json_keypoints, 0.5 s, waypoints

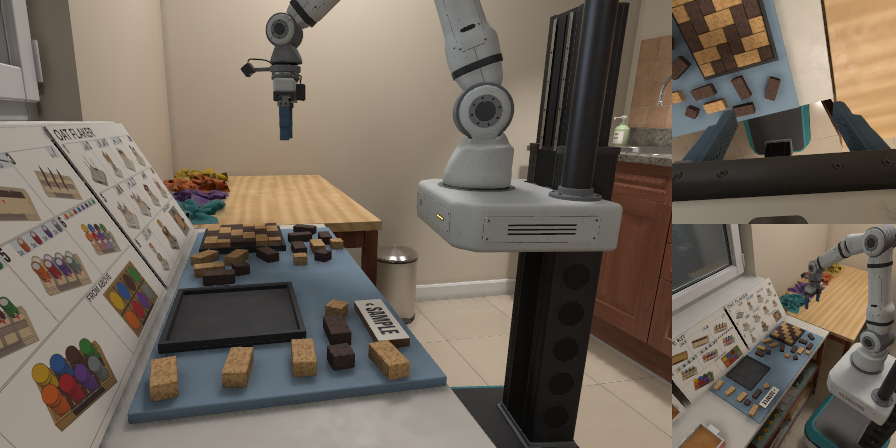R 483 -109 244, 0 0 -100, -3 -100 0, 98. Camera 432 945 278, -6 -97 -23, -100 6 1
{"arm": {"points": [482.9, -108.5, 364.4, 484.7, -49.7, 244.4, 481.1, -167.4, 244.4]}}

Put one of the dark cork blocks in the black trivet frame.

{"arm": {"points": [440.7, -77.3, 173.0, 451.3, -53.6, 53.1, 430.8, -101.1, 53.0]}}
